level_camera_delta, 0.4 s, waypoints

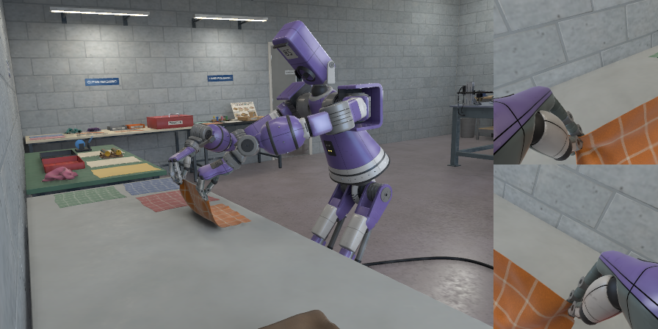R -268 329 1503, -2 97 -25, -79 -17 -59, 0, tips 14 45 123, 22 51 126, 3 49 126, -13 47 122. L -155 329 1297, -28 92 27, 92 17 35, 0, tips 14 -48 122, 22 -53 127, 3 -45 124, -13 -47 122. Base. Camera 1257, -1 18 98, 100 5 0

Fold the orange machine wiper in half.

R516506509496500509500t506531482i497477489m502488493 L516509507494501508500t506472484i497525488m503509495 B500500500
